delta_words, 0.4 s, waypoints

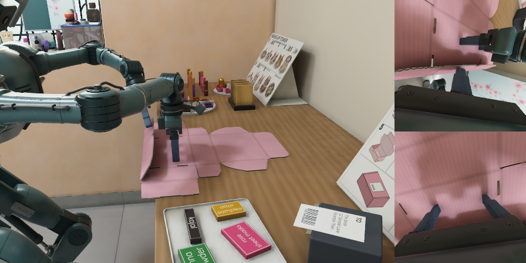R -80 445 987, 1 100 0, 11 0 -99, 99. L -171 389 1080, 30 74 -60, 0 -63 -78, 0. Base. Camera 1259, -1 36 93, 100 3 0

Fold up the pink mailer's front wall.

R left 1 down 12 near 2 tipnear 1 open 1 L left 38 up 30 away 16 tipaway 4 ccw 4 tipleft 12 B500501500
